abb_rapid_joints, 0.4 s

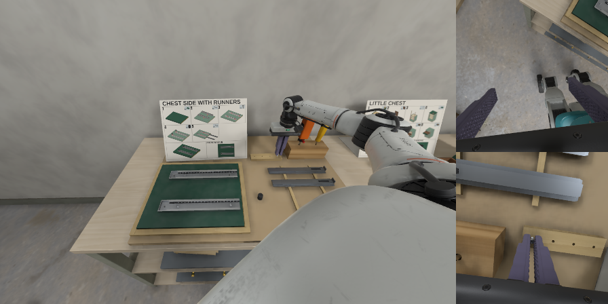R joints 54 72 -59 61 -97 81 -156, 429 -622 844, 0 0 -100, 61 79 0, 8. L joints 120 58 -84 119 -59 109 -112, 330 240 1146, 0 0 -100, 0 -100 0, 128. Torso joints 382. Base. Head -39 41. Camera 136 -53 1359, 59 -47 -66, -63 -78 0
T_ROB_R: MoveAbsJ [53.6,72.2,-58.8,60.8,-97.4,81.4,-156.3], vmax, fine, tool0;
T_ROB_R: g_MoveTo 7.8;
T_ROB_L: MoveAbsJ [120.0,57.9,-83.7,119.4,-59.3,108.5,-112.4], vmax, fine, tool0;
T_ROB_L: g_MoveTo 128.0;
Set_torso [382.3];
Set_base [0.0,0.0,0.0];
Set_head [-38.8,41.2];

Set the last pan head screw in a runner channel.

T_ROB_R: MoveAbsJ [51.3,81.6,-58.1,78.2,-93.9,82.4,-147.2], vmax, fine, tool0;
T_ROB_R: g_MoveTo 0.1;
Set_base [-0.3,0.0,0.0];
